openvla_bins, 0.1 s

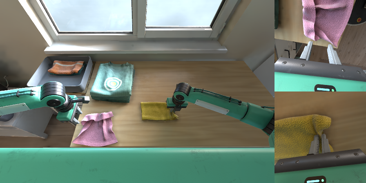R 230 121 754, 1 58 82, 100 -1 -1, 8. L -300 130 589, 0 58 82, 0 82 -58, 42. Base. Head 0 54. Camera 1454, 0 -58 -81

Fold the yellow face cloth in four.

126 126 124 128 131 126 10 128 128 128 128 128 128 98 128 128 128 128 128
